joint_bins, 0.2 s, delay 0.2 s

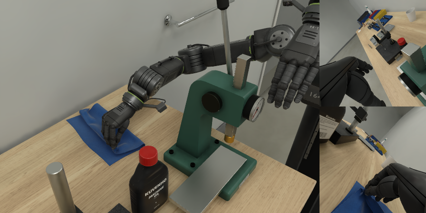R joints 30 63 -20 96 48 -51 23, 601 -433 938, 32 -2 -95, 94 -6 32, 0, tips 15 37 105, 20 44 106, 7 41 107, -11 38 102, -24 40 92. L joints 145 6 -108 85 110 -77 74, 470 -66 1217, 0 0 -100, -100 0 0, 81, tips 13 10 103, 18 -89 104, 3 -90 105, -11 -90 102, -24 -88 86. Torso joints 668. Camera 964 60 1513, -60 -53 -60, -66 75 0

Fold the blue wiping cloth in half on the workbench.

128 128 128 127 128 128 128 0 128 128 128 128 128 128 128 128 128 128 128 128 128 128 128 128 128 128 128 128 128 128 255 128 128 128 128 128 128 128 128 128 128 128 128 128 128 128 128
